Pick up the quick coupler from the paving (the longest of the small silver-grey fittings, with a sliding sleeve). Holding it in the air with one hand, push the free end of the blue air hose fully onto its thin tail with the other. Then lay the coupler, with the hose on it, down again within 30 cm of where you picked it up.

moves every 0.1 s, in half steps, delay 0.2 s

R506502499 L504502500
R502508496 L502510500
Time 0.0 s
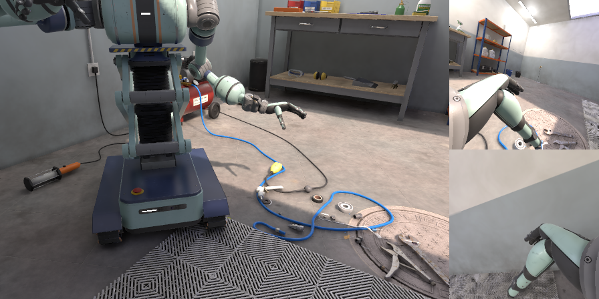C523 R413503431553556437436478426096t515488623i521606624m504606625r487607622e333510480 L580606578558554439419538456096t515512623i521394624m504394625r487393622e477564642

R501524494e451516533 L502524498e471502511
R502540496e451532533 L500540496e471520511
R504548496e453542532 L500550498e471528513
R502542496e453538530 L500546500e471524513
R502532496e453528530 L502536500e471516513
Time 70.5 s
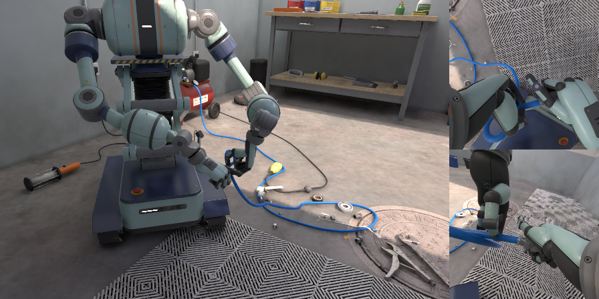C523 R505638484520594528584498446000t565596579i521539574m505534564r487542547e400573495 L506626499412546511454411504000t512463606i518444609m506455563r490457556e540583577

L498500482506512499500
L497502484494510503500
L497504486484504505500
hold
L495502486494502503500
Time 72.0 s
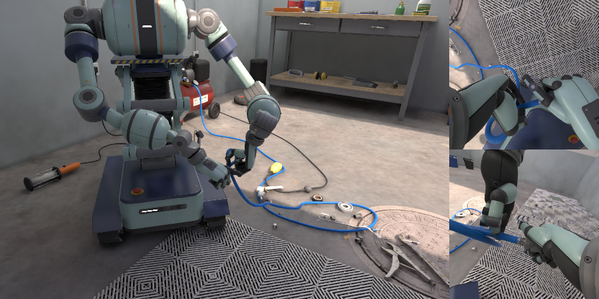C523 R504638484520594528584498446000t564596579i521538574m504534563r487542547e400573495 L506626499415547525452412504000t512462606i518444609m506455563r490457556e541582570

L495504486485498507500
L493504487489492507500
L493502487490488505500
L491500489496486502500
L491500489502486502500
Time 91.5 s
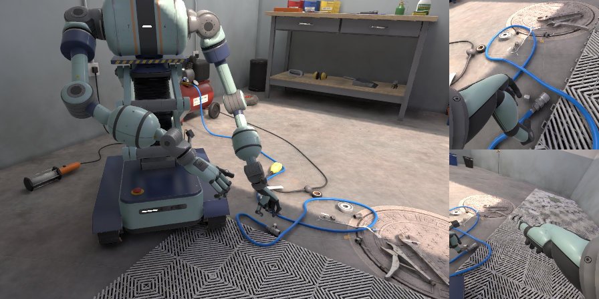C523 R497633472518595526585498447000t565595580i523580605m505584611r487578606e395568488 L553700529485591461413469462034t515487610i515419612m506457574r490460566e519595590

L514506495500522500500t500504506i500496506
L508508495500516502500t500505507i500496508
L506508497t499509508i500492508
Lt501507505i500493504
Lt501506502i500495501
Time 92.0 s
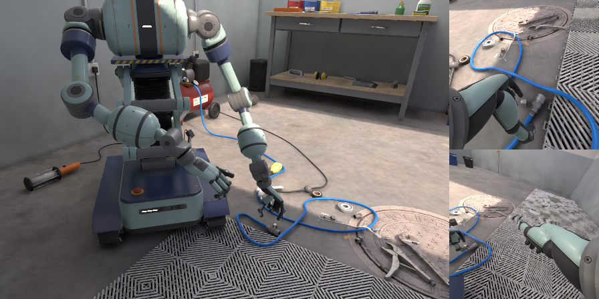C523 R497633472518595526585498447000t565595580i523580605m505584611r487578606e395568488 L555699529477591464407469481046t515495621i515410623m506457574r490460566e524592591

hold
Lt499502500
hold
hold
hold
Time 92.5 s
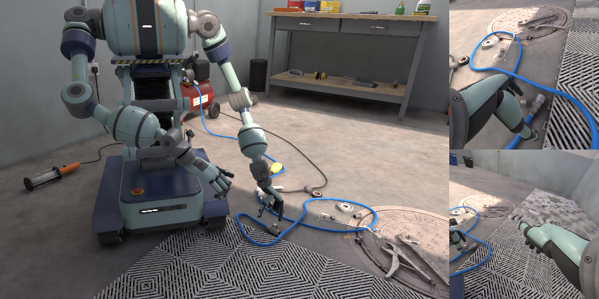C523 R497633472518595526585498447000t565595580i523580605m505584611r487578606e395568488 L555699529477590464407469481057t515502625i515404625m506457574r490460566e525592592

L504526502
L506540503
L506546501
L504542500
L500532500
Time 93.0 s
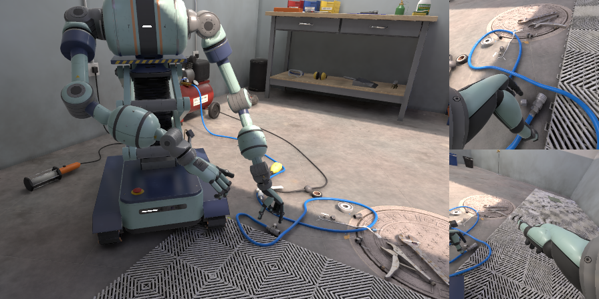C523 R497633472518595526585498447000t565595580i523580605m505584611r487578606e395568488 L556703529477590464407469481057t515502625i515404625m506457574r490460566e524593589

L496522500
L494516503
L492514503
L492514505
L492514503
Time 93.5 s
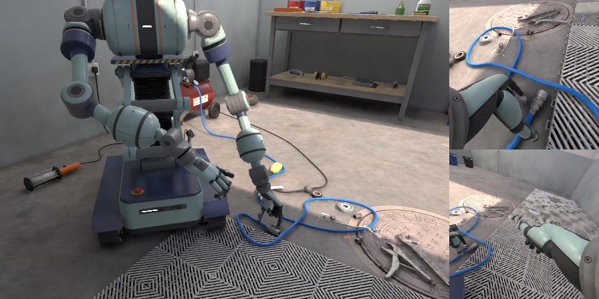C523 R497633472518595526585498447000t565595580i523580605m505584611r487578606e395568488 L555706530477590464407469481057t515502625i515404625m506457574r490460566e521594584

L492514503
L490512501
L490512501e506494546
L492514501
L492512499
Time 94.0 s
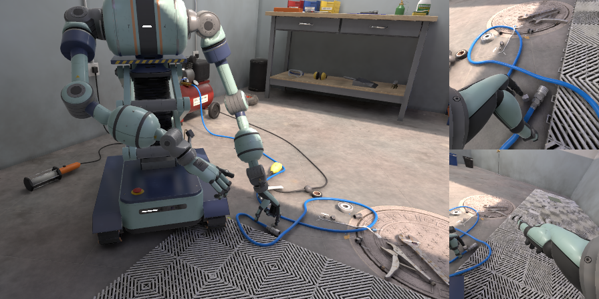C523 R497633472518595526585498447000t565595580i523580605m505584611r487578606e395568488 L552706531477590464407469481057t515502625i515404625m506457574r490460566e520594587

L492512499
hold
hold
L506508499
L510502499
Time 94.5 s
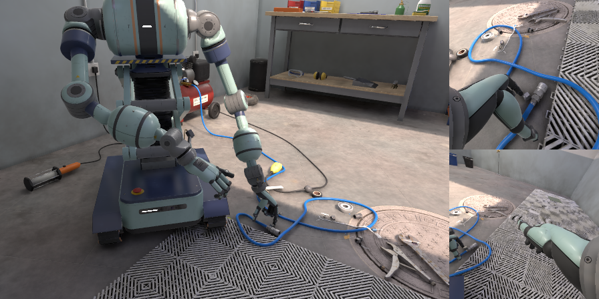C523 R497633472518595526585498447000t565595580i523580605m505584611r487578606e395568488 L550706531477590464407469481057t515502625i515404625m506457574r490460566e520594588

L510488499
L508474499
L506468501
L506474499
L504488500
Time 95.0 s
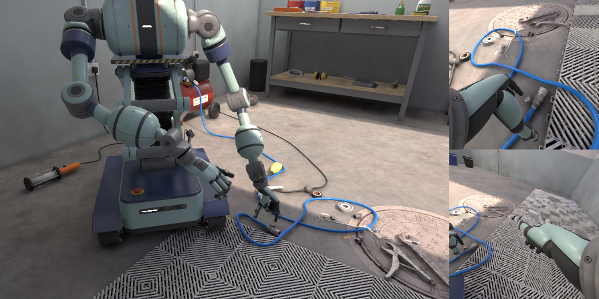C523 R497633472518595526585498447000t565595580i523580605m505584611r487578606e395568488 L552700531477591464407469481057t515502625i515404625m506457574r490460566e522593593

hold
hold
hold
hold
hold
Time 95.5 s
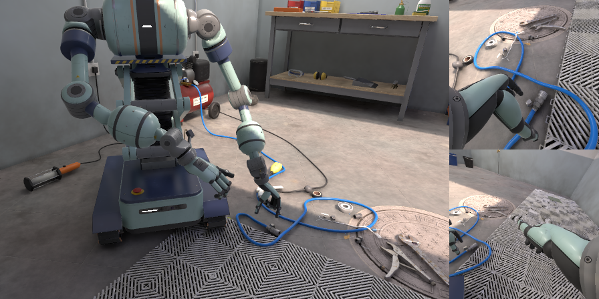C523 R497633472518595526585498447000t565595580i523580605m505584611r487578606e395568488 L552696532477590464407469481057t515502625i515404625m506457574r490460566e525591597

hold
L502512498
hold
L500510500
hold
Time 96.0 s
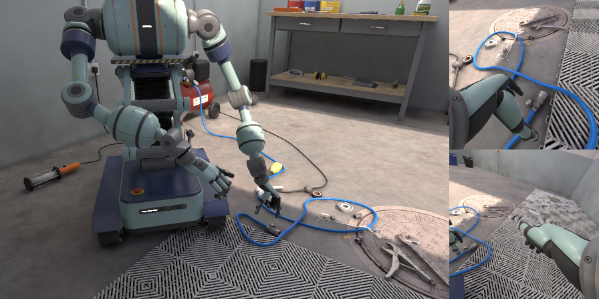C523 R497633472518595526585498447000t565595580i523580605m505584611r487578606e395568488 L552697531477590464407469481057t515502625i515404625m506457574r490460566e525591597

L500512500
L494528501
L488544501
L492550499
L498546498
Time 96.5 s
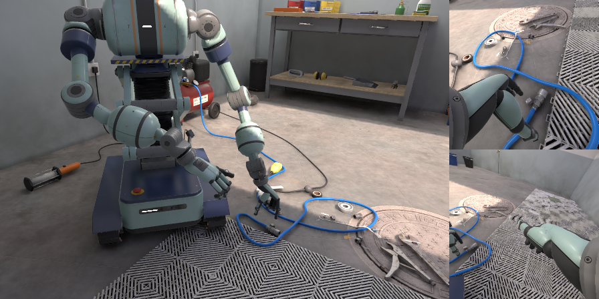C523 R497633472518595526585498447000t565595580i523580605m505584611r487578606e395568488 L551699532477590464407469481057t515502625i515404625m506457574r490460566e524592596

L500538498
L498528498
L496518496
L492514497
L492512497
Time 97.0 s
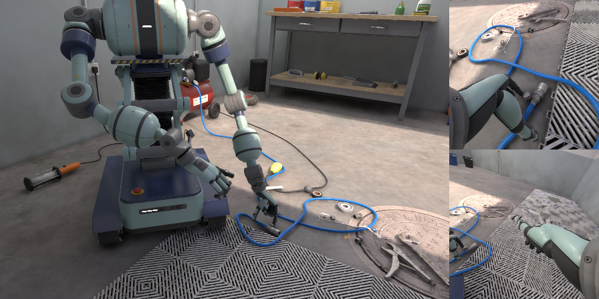C523 R497633472518595526585498447000t565595580i523580605m505584611r487578606e395568488 L550706532477590464407469481057t514502625i515404625m506457574r490460566e519594588

L492512497
L492512499
L494510499e506494540
L498510498
hold
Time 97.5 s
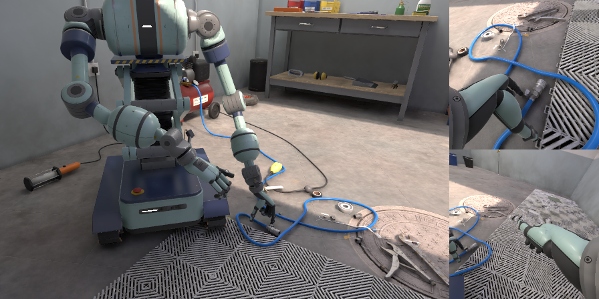C523 R497633472518595526585498447000t565595580i523580605m505584611r487578606e395568488 L547706531477590464407469481057t514502625i515404625m506457574r490460566e518595589

L504508498
L508498499
L508476501
L504460500
L502474500
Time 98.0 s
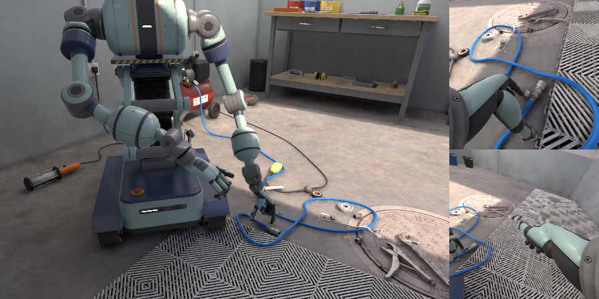C523 R497633472518595526585498447000t565595580i523580605m505584611r487578606e395568488 L548704531477590464407469481057t514502625i515404625m506457574r490460566e519594590

L502496500
L502508500
hold
L500506498
L500482500501502506500
